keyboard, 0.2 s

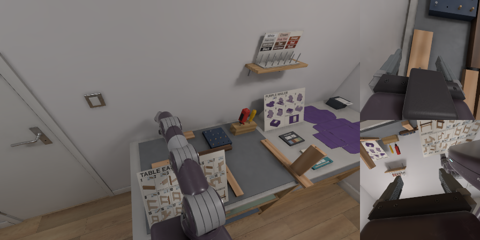R 367 637 -91, -24 -1 97, -97 -1 -24, 94. L 2 737 710, 56 79 26, 29 11 -95, 91. Base. Head 75 42. Camera 835, 0 66 75, 100 0 0

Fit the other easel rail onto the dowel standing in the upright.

L> a1 f26 w3
